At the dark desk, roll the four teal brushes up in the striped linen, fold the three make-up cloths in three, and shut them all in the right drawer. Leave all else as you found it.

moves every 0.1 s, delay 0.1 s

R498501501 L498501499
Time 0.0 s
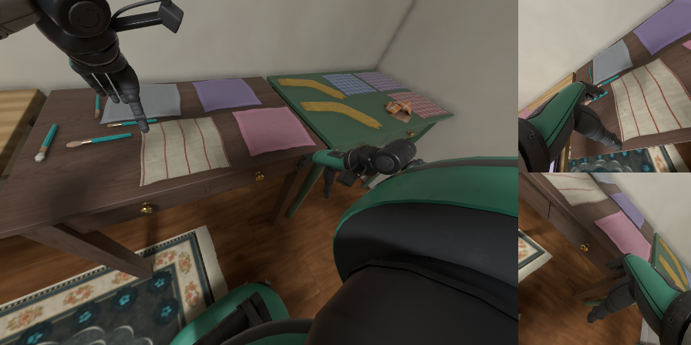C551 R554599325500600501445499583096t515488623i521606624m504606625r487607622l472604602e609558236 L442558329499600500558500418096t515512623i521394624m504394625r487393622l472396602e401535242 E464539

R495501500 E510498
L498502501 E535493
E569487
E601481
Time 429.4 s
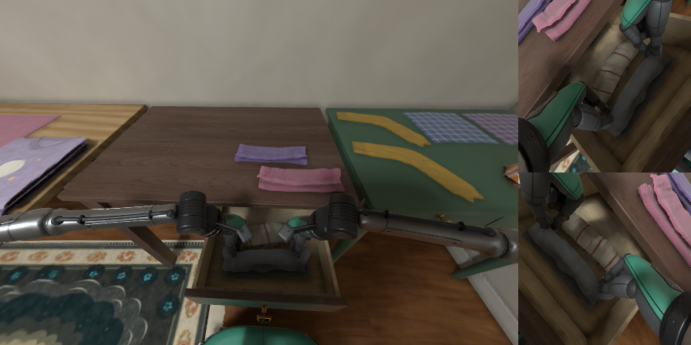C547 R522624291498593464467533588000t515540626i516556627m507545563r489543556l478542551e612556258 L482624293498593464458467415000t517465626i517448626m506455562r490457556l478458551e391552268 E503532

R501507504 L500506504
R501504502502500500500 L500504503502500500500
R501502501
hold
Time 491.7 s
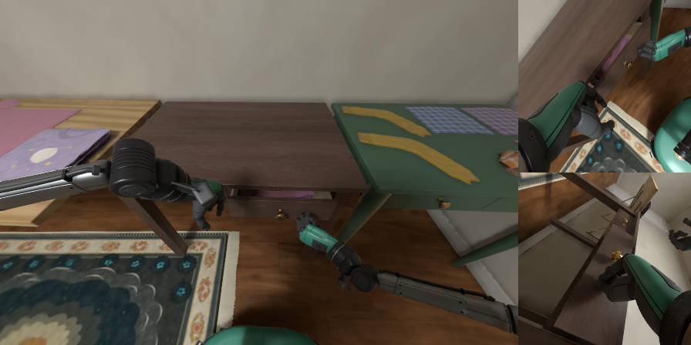C546 R536630323504518598400500504000t516547622i524548624m506544621r490543556l478542551e616568238 L471594300499597476458478412018t515476624i515430625m507457574r490459566l479461559e382541258 E503532

R504497524
R504497524
R504497524
R504497524
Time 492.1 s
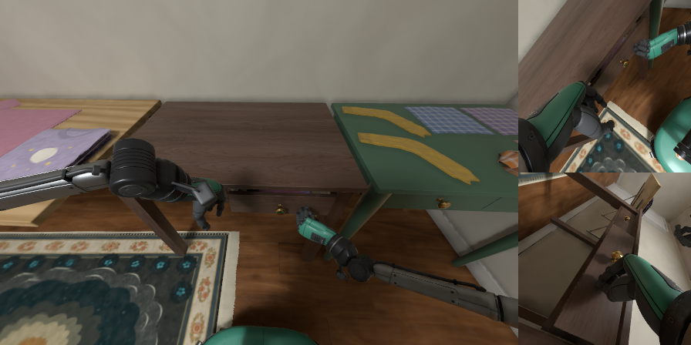C546 R536630328504518598400500504000t516547622i524548624m506544621r490543556l478542551e615569241 L471594300499597476458478412018t515476624i515430625m507457574r490459566l479461559e382541258 E503532

R504496524e495500512
R504496524
R504496524501502500500
R504496523
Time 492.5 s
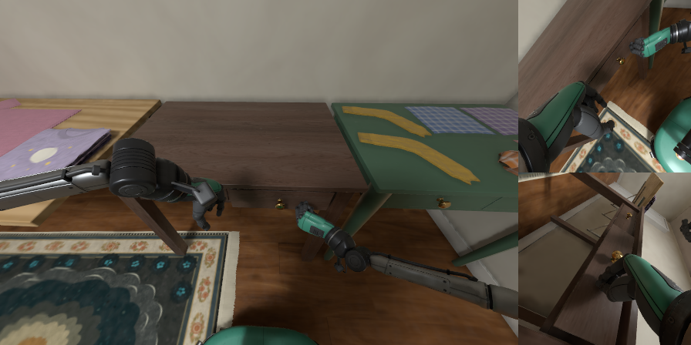C547 R536630333504519598400500504000t516547622i524548624m506544621r490543556l478542551e614569243 L471594300499597476458478412018t515476624i515430625m507457574r490459566l479461559e382541258 E503532

R504496521
R504496519
R504496516
R504496514
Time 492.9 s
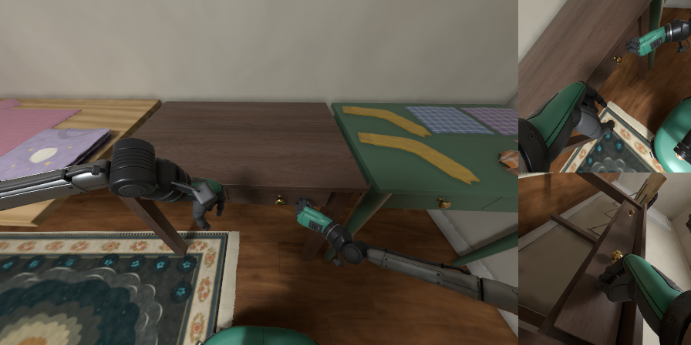C547 R536630337504519598400500504000t516547622i524548624m506544621r490543556l478542551e613570245 L471594300499597476458478412018t515476624i515430625m507457574r490459566l479461559e382541258 E503532

hold
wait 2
R504497511
R504497513
hold
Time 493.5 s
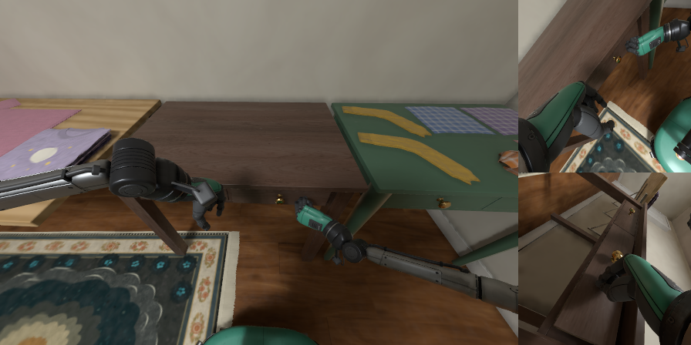C546 R536630338504519598400500504000t516547622i524548624m506544621r490543556l478542551e612570246 L471594300499597476458478412018t515476624i515430625m507457574r490459566l479461559e382541258 E503532

Rt504529483i494484492m499490494r500501499l500501499
Rt502521488i496489495m499493497r500501498l500501498
Rt500513492i498493497m499497499
R504497510t499505496i499498499m499501501r500501498l500501498
Rt501520489i496491496m499494497r499500500l501500500
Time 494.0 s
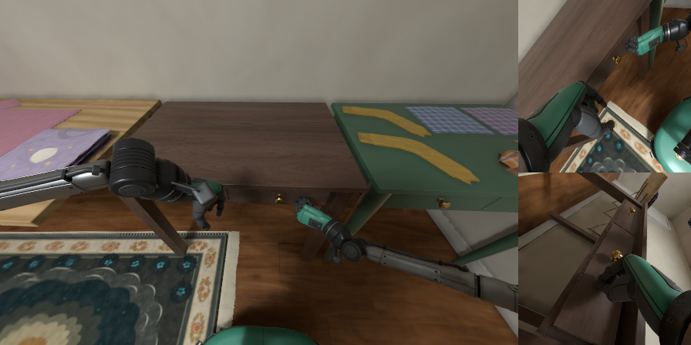C546 R537630339504518598400500504000t516547622i526548624m506544621r490544555l478543550e612570246 L471594300499597476458478412018t515476624i515430625m507457574r490459566l479461559e382541258 E503532

R504497512t504531480i494485492m499489493l501499501
Rt504531481r500499501
hold
Ri495481490l500500501
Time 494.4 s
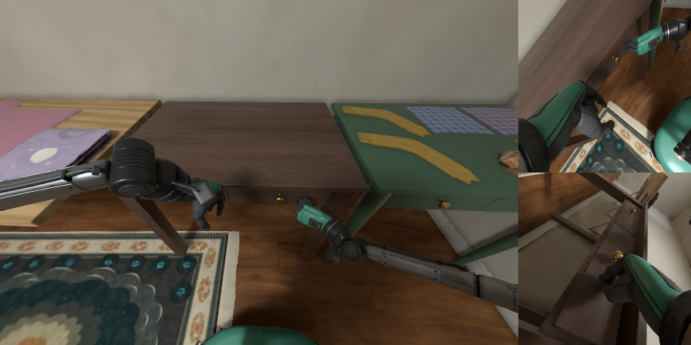C546 R537631339504519598400500504000t516547621i523550625m506543621r490544555l478542550e612570246 L471594300499597476458478412018t515476624i515430625m507457574r490459566l479461559e382541258 E503532

Rt504531481
hold
Rt502524486i496485493m498493496r500501499l500501499
R503496511t501516491i497490495m499496498r500501498l500501498
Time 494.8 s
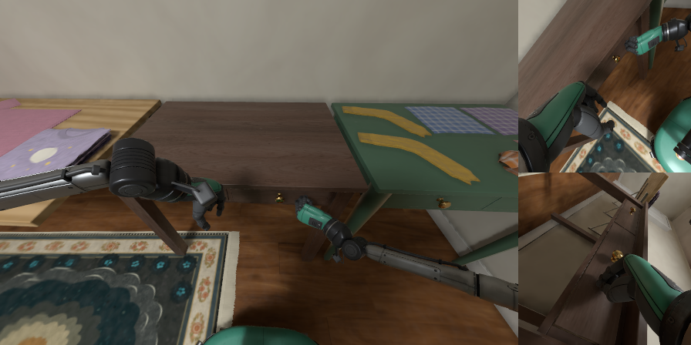C546 R537631339504519598400500504000t516548621i524549625m506543621r490543555l478542551e612570246 L471594300499597476458478412018t515476624i515430625m507457574r490459566l479461559e382541258 E503532

R503496513t499508495i499494498m498500501
Rt498500499i501497500m499504503r499501498l500501498
R503497512502501500500t498493501i501502501m500507504r499501500l501500500
Rr500499503l501498503
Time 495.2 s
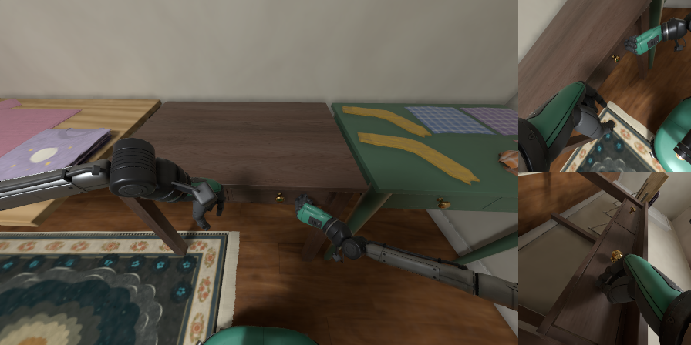C546 R537630340504519598400500504000t515547621i524548625m504543621r490544554l477543549e612570247 L471594300499597476458478412018t515476624i515430625m507457574r490459566l479461559e382541258 E503532

Ri501503501r500498504l501497504
Rr500498505l501498504
Ri501503501l501499503
R503497513t498496500m499507504r500500502
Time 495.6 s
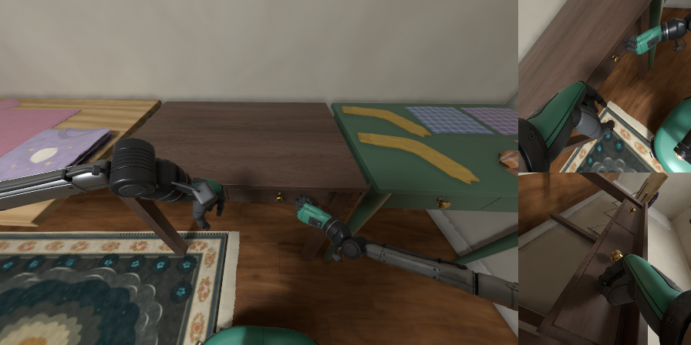C546 R537630340504519598400500504000t515545621i524548625m505544622r490542558l478541552e612570247 L471594300499597476458478412018t515476624i515430625m507457574r490459566l479461559e382541258 E503532

Ri502504501r500500501
Rr500500501l500500501
Rt499496501
R504498513i502505502m499508505
Rt499496501
Rl501500500
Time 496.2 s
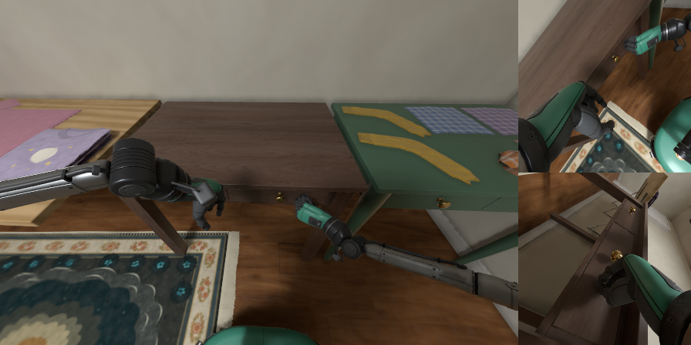C546 R537630340504519598400500504000t516544620i525548624m504543621r490542560l478540554e612570247 L471594300499597476458478412018t515476624i515430625m507457574r490459566l479461559e382541258 E503532

Rt498495501m498508505
R503498510i502506502
R503498505
R502498498m498508505
R501498491
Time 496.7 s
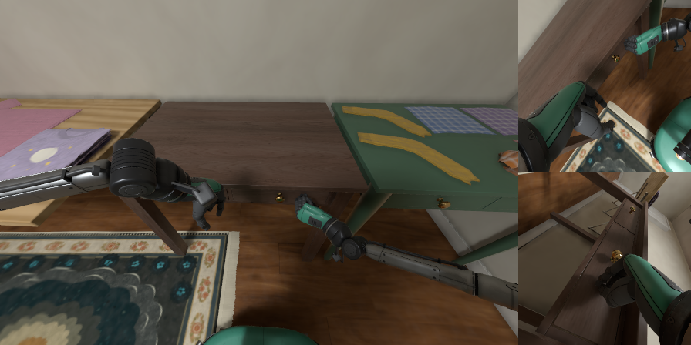C547 R537630340504518598400500504000t515543620i525549625m504544622r490542560l479540554e612570246 L471594300499597476458478412018t515476624i515430625m507457574r490459566l479461559e382541258 E503532

R499499483i500501500
R499500478t501513495i497492497m500496497l500500501
R498500477t504528487i495484493m500486491l501500500e506496492
R498500477t500489503i500501501m502502501r500498506l500499505
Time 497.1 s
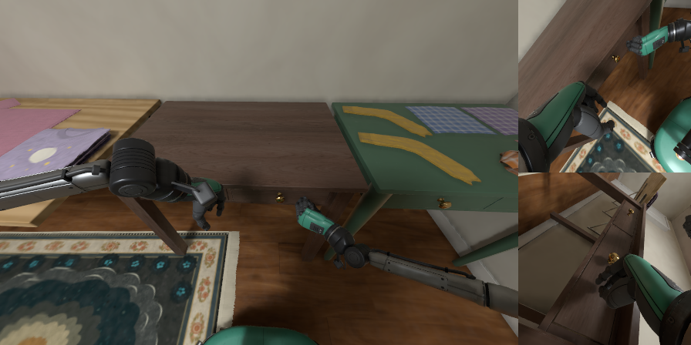C547 R537630334505517598400500505000t514542620i526551626m502550626r490542560l479540555e614570242 L471594300499597476458478412018t515476624i515430625m507457574r490459566l479461559e382541258 E503532

R498500477t499488505m500504502
R498500478t496488504l500499504
R499500480t498495502r500500501
R498500482i499500500
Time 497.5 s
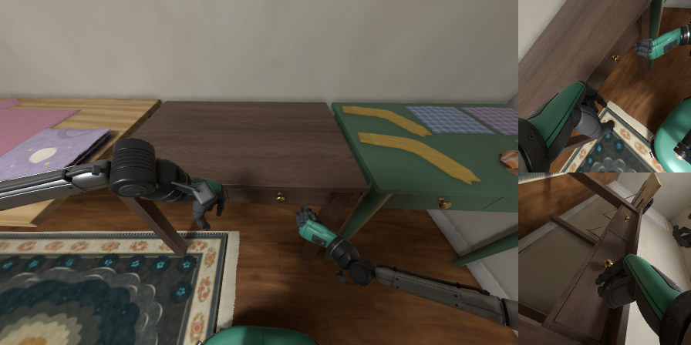C547 R536630324505517598400500505000t515537622i526552626m505551626r490540566l478539559e616568239 L471594300499597476458478412018t515476624i515430625m507457574r490459566l479461559e382541258 E503532

R499500486t500500501i499499500m501500500
R499500491
R500500495
Rt501502500m500499499
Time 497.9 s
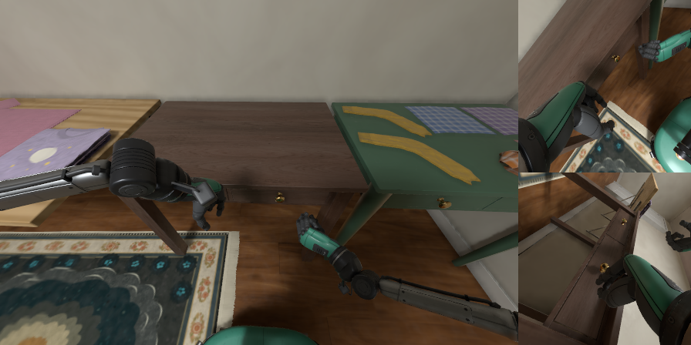C547 R536629319505517598400500505001t514536623i525552626m505552626r490540566l479539560e617568236 L471594300499597476458478412018t515476624i515430625m507457574r490459566l479461560e382541258 E503532

Rt501503500m500499499
Ri499500500
Rt500503501m501499500
R500499499t500496501i499507499m501509500 Lt500507500i500494500
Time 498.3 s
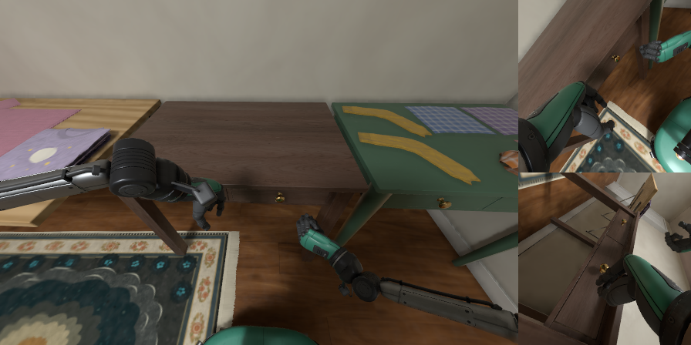C547 R536630318505517598400500505000t515538624i524551626m505551625r490540566l479539560e617568236 L471594300499597476458478412018t515476624i515430625m507457574r490459566l479461560e382541258 E503532

R500499497t500490501i500514500m501515500 L499499499t500513500i500488500
R501499495t500484500i501519500m500519500 L499498498t500517500i500484500
R501499493t500482500i500520500m500519500 L498497498t500518500i500482500
R502498491t500481500i500519500m500518500 L498496498t500518500i500482500
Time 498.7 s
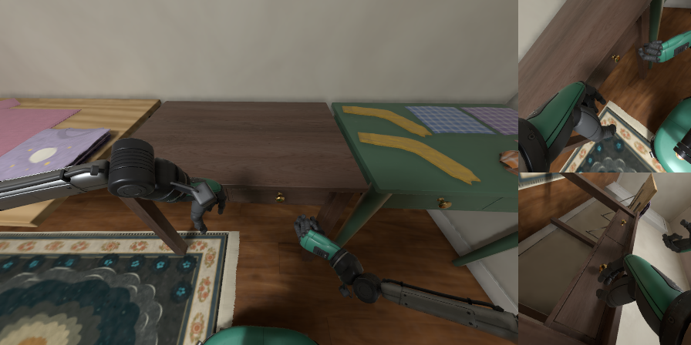C547 R536629317505517598400500505019t515530625i524563626m507564625r490540566l479539560e617567236 L471594299499597476458478412035t515487624i515419625m507457574r490459566l479461559e381541257 E503532

R502497490t500482500i500519500m500518500 L498496497t500518499i500483499
R502497489t500482500i500518500m500517500 L498496497
R502498489t500482500i500518500m500517500 L497496497
R502498489t500482499i500517499m500517500 L497496497
